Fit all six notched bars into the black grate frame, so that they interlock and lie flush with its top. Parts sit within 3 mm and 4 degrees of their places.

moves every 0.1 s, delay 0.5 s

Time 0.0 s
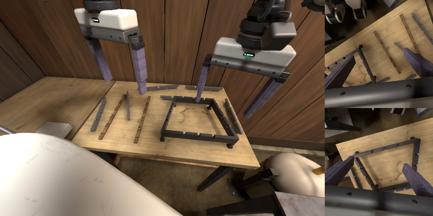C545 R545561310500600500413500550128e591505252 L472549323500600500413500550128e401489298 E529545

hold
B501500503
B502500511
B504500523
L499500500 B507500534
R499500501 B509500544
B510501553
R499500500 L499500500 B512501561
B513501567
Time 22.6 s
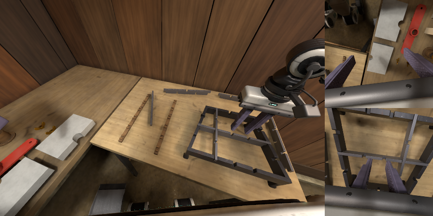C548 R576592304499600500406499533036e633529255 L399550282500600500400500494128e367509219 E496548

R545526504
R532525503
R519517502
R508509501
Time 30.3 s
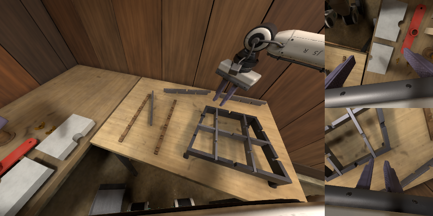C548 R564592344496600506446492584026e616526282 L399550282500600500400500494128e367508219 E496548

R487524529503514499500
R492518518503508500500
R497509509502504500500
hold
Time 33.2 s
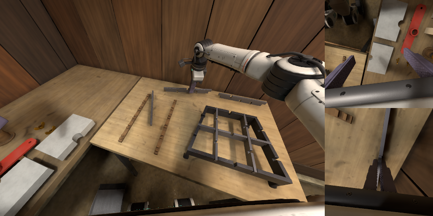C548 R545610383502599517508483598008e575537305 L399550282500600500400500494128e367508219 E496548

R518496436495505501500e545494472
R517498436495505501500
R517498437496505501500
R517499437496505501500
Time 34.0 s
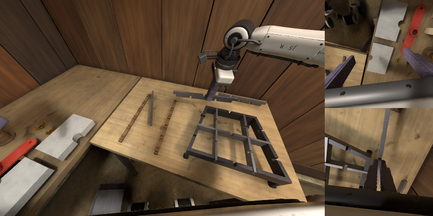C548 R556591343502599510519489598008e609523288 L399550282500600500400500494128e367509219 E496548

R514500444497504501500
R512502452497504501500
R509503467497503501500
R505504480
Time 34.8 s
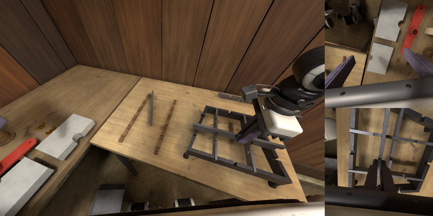C548 R569592292501600502532498595008e633529255 L399550282500600500400500494128e367508219 E496548

R499502500500500501500
R499506500500500502500
R500509500
R500511500501500502500
R499511500
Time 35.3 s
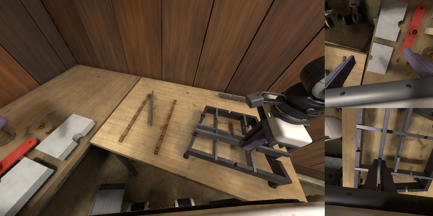C548 R570593289501600500533500595008e635531251 L399550282500600500400500494128e367508219 E496548

R499509500
R500505500500500500500
R501503499
R501504500
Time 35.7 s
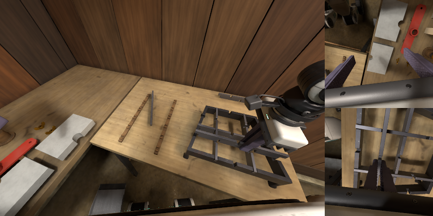C548 R570596289499600500533500594008e635532250 L399550282500600500400500494128e367508219 E496548

R500506500500500500500
R500506500500500499500
R499505500
hold
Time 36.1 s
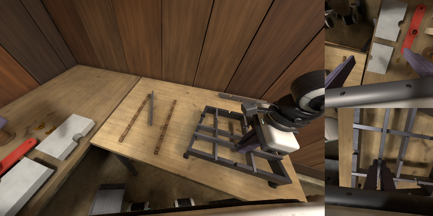C548 R570601289499600500533500595008e635533249 L399550282500600500400500494128e367508219 E496548

hold
R500500500
hold
R500501500500500500518
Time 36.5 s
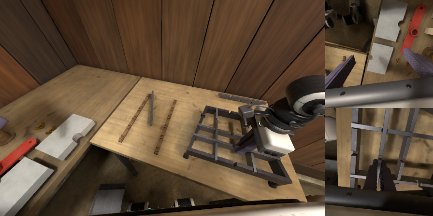C548 R570603289499600500533500594008e635533250 L399550282500600500400500494128e367508219 E496548

hold
hold
hold
hold
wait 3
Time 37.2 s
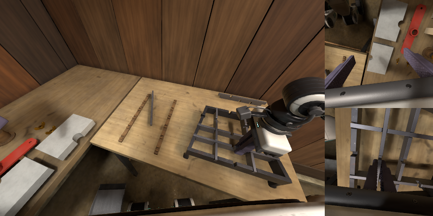C548 R570604289500600500533500595008e635533250 L399550282500600500400500494128e367509219 E496548

R500494500
R500486500
R500478501
R501473503
R506479511
R511489521501500499500
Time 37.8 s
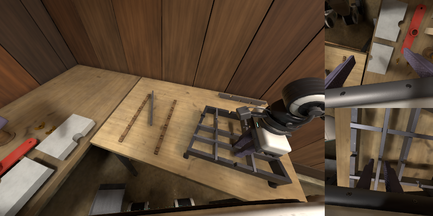C548 R570604289500600500533500595026e635533250 L399550282500600500400500494128e367508219 E496548

R517496534502500499500
R522499545503500499500e497496508
R525501552503500499500e495495513
R526501555504500499500e493494516
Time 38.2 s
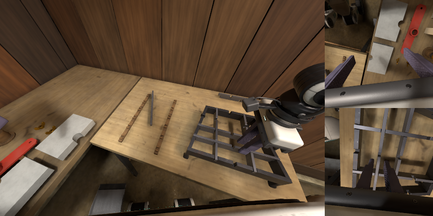C548 R570595290500600501533500595026e635532250 L399550282500600500400500494128e367508219 E496548

R527501556504500498500
R528499557505500498500
R527500558505500499500
R527501557504500498500
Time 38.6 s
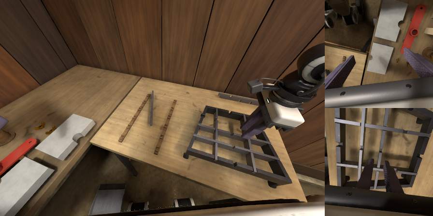C548 R578593304501600503533497594026e634531253 L399550282500600500400500494128e367509219 E496548

R527503557504500498500
R527506556505500498500
R524515550505500498500
R520524542504500498500
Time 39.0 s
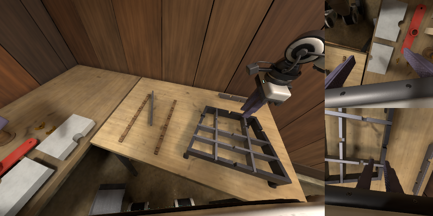C548 R590593328502600507533492594026e631529261 L399550282500600500400500494128e367509219 E496548

R514523530503500499500
R508517518
R504509509502500499500
hold
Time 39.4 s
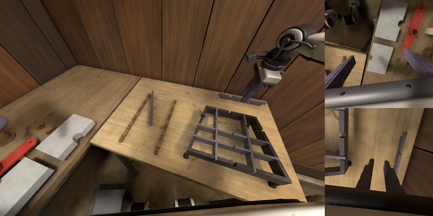C548 R602594352504599512533487594026e624528273 L399550282500600500400500494128e367509219 E496548

hold
hold
R500511502e498500502
R501522504
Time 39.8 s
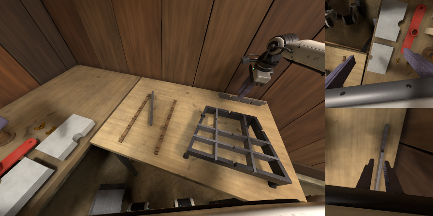C548 R608603365505599515533484593026e617532281 L399550282500600500400500494128e367509219 E496548

R502526504
R502522503
R501512502
hold
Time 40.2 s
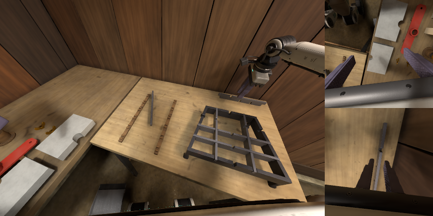C548 R609604366506599516533483593026e617532281 L399550282500600500400500494128e367509219 E496548

hold
R500500500501500500474
R500500500
hold
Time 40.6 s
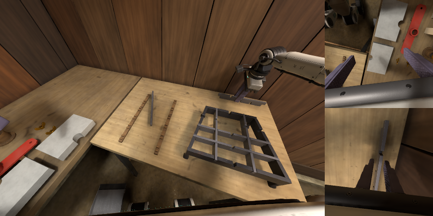C548 R609614368506599516533483593026e615536283 L399550282500600500400500494128e367509219 E496548

hold
hold
hold
hold
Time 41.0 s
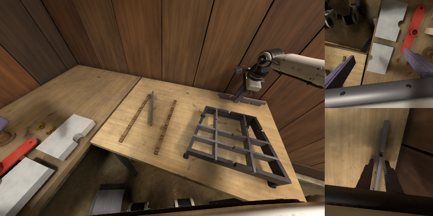C548 R609615368506598517533482593026e615536283 L399550282500600500400500494128e367509219 E496548

hold
R500493500
R500485500
R498470497500503500500
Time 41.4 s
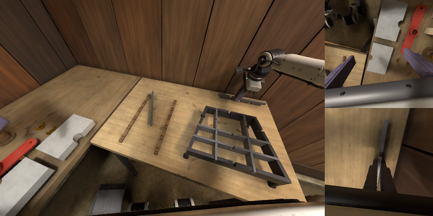C548 R609615368506598517533482593008e616536283 L399550282500600500400500494128e367509219 E496548

R495458492499506500500
R490455484498512500500
R485461475498518501500
R480474467498524502500
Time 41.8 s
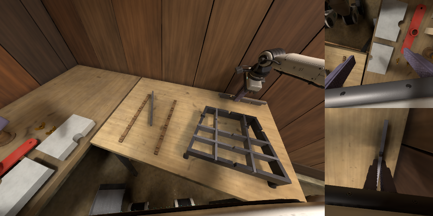C548 R609613368506598517533482593008e616536283 L399550282500600500400500494128e367509219 E496548

R477486462497528502500
R476494460497530502500
R475498460497530503500e508495488
R474500459497530503500
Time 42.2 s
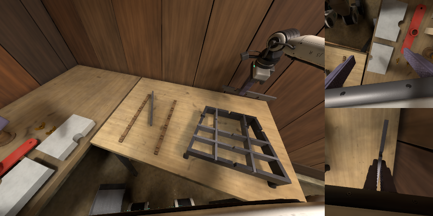C548 R606597363507599514545484588008e618530281 L399550282500600500400500494128e367509219 E496548

R474500459497530503500
R474500459498530504500
R474499459498530504500
R474499460498530504500
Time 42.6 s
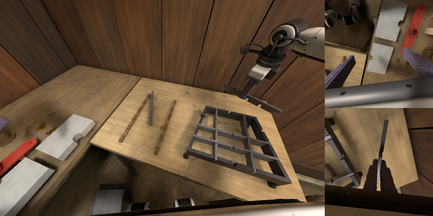C548 R596591347509599508578488561008e622527274 L399550282500600500400500494128e367509219 E496548

R474500461499529504500
R477501465499526503500
R481502471499522503500
R486504480499515502500
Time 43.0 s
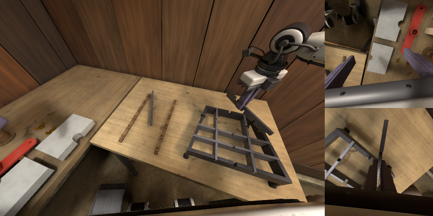C548 R585591329506600503598494520008e626526269 L399550282500600500400500494128e367508219 E496548

R491504487499509502500
R496502494499504501500
R499500498
hold
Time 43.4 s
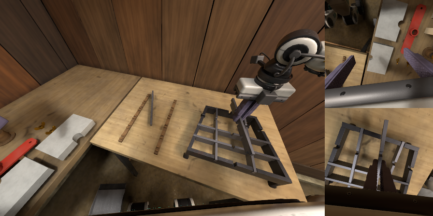C548 R574591314502600501598498479008e629527264 L399550282500600500400500494128e367509219 E496548

hold
R499503499
R499508500
R499511500
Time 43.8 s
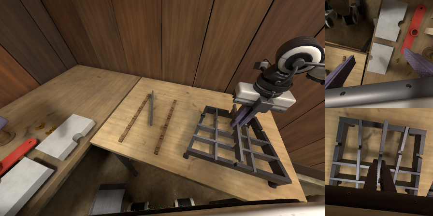C548 R571593309500600501594500467008e630528262 L399550282500600500400500494128e367509219 E496548

R500512500
R500511500e500499500
R500510500
R500508500
R500508499
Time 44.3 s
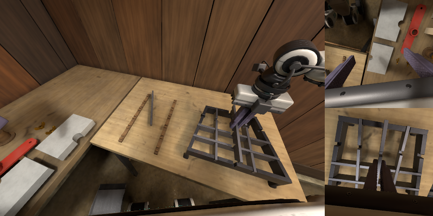C548 R571595309500600500594500467008e630528262 L399550282500600500400500494128e367509219 E496548

R500508500
R500507500
hold
hold
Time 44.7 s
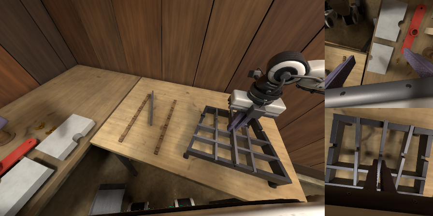C548 R571601309500600500594500467008e630529262 L399550282500600500400500494128e367509219 E496548

hold
R500503499500500500518
hold
hold
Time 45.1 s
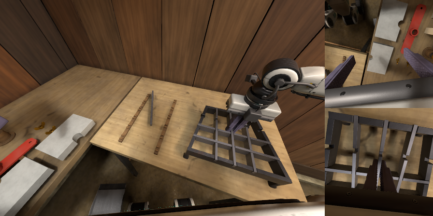C548 R571604309500600500594500467008e630530263 L399550282500600500400500494128e367508219 E496548

R500501500
hold
hold
hold
hold
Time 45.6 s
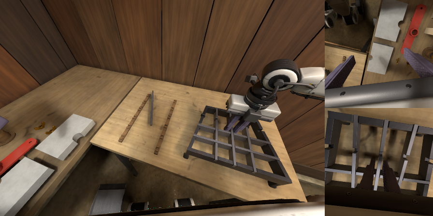C548 R571605309500600500594500467026e630530263 L399550282500600500400500494128e367509219 E496548

R500493500
R499485500
R498476501
R496472502
R486479506500498500500
R475490511500497500510
R461497517500495500500
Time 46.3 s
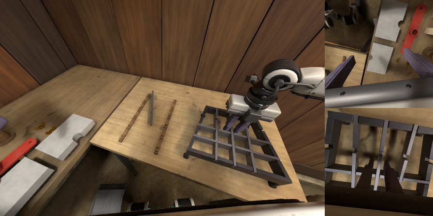C548 R571604309500600500594500467026e630530263 L399550282500600500400500494128e367508219 E496548

R450499522500494500500e463486545
R444500525500494500500
R442500526500493500500
R441500526500493501500
